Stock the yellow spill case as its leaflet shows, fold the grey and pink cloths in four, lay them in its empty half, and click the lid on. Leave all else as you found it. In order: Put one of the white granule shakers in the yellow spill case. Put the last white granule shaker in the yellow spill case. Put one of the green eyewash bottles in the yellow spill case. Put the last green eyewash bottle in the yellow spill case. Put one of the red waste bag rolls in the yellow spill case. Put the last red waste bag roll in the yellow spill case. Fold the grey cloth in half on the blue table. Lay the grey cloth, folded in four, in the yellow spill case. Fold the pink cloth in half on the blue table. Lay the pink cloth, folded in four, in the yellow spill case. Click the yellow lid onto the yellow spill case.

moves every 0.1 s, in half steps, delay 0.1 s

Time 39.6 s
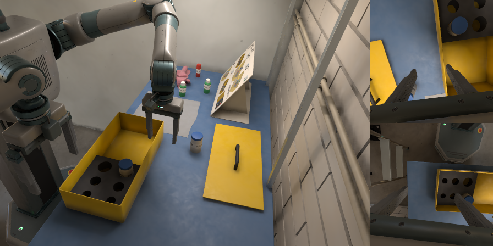C540 R428632353500600500533500594128e371577292 L497660419500600500403500524081e484567501

L606528572e515542542
L604530572e512538536
L598530567500502500500
L584524557
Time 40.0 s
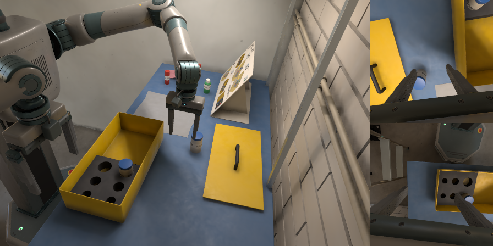C540 R428632353500600500533500594128e371577292 L515665431499600500403499524081e486574508

L561518542
L535510527
hold
L503498504
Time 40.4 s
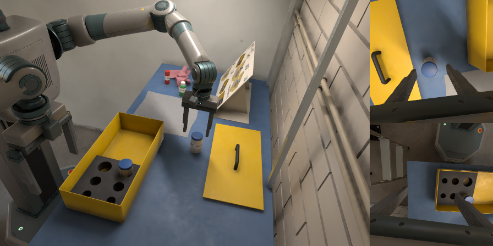C540 R428632353500600500533500594128e371577292 L526668438499600500403499525081e487578511

hold
hold
hold
hold
hold
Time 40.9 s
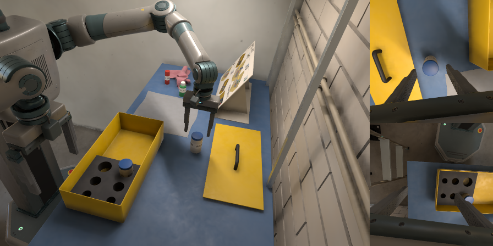C540 R428632353500600500533500594128e371577292 L526668438500600500403500525081e487578511

L496498500
hold
hold
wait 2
L500518502
